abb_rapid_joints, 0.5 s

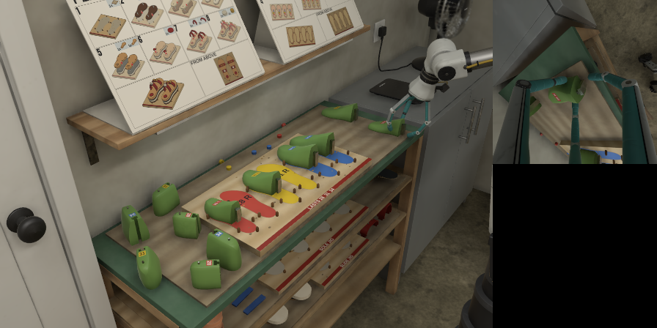R joints 58 92 -74 119 69 -56 -84, 502 -524 31, 34 -2 -94, -43 89 -17, 53, tips 0 -25 199, 33 19 200, -30 18 200. Torso joints 318. Base. Camera -86 848 785, 59 -61 -53, -74 -67 -5
MoveAbsJ [58.0,92.5,-73.7,118.9,69.2,-56.0,-83.8], vmax, fine, tool0;
g_MoveTo 52.6;
Set_thumb [0.0,-25.4,199.2];
Set_index [32.6,18.8,199.5];
Set_middle [-29.8,18.5,199.6];
Set_torso [318.1];
Set_base [0.0,0.0,0.0];

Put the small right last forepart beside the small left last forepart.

MoveAbsJ [58.0,92.5,-73.8,118.9,69.1,-55.8,-83.7], vmax, fine, tool0;
g_MoveTo 25.4;
Set_thumb [0.0,4.0,188.6];
Set_index [-7.1,-1.8,186.9];
Set_middle [13.1,-10.1,181.0];
Set_base [0.0,0.1,0.0];
